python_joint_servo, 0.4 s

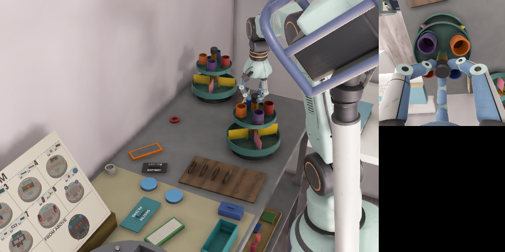R joints 54 7 105 9 63 -15, 251 -338 222, 0 0 -100, 73 -68 0, 24, tips 0 -19 146, 18 10 146, -18 10 146. Torso joints 222. Base. Camera -8 947 1025, 30 -76 -58, -94 -35 -3
arm.servo_j([0.948, 0.121, 1.831, 0.160, 1.098, -0.262])
arm.gripper.move(0.024)
arm.move_thumb(0.000, -0.019, 0.146)
arm.move_index(0.018, 0.010, 0.146)
arm.move_middle(-0.018, 0.010, 0.146)
torso.move(0.222)
base.move(0.000, 0.000, 0.000)

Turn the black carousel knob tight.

arm.servo_j([0.948, 0.118, 1.835, 0.158, 1.088, 0.621])
arm.gripper.move(0.009)
arm.move_thumb(0.000, 0.005, 0.133)
arm.move_index(-0.011, -0.005, 0.127)
arm.move_middle(0.010, -0.007, 0.127)
